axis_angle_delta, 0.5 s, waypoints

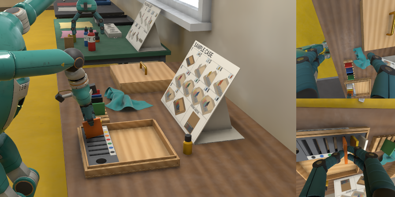R 438 -286 99, 15 26 -95, -27 94 21, 2, tips 0 -10 145, 12 10 146, -12 9 147. L 365 298 277, 1 0 -100, 100 0 1, 110, tips 0 64 146, 12 -63 146, -12 -63 146. Base. Camera 610 -1466 638, 1 93 -36, 100 -1 0

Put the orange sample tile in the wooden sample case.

right position: 0.5 0.4 -1.5; rotation: -0.19 0.98 0.00 7.9; gripper: 0.0; thumb: 0.0 1.5 -0.8; index: 0.0 -1.1 -0.5; middle: 0.0 -1.2 -0.5
left position: 0.0 0.0 0.0; gripper: 11.0; thumb: 0.0 0.0 0.0; index: 0.0 0.0 0.0; middle: 0.0 0.0 0.0
base: 0.0 0.0 0.0
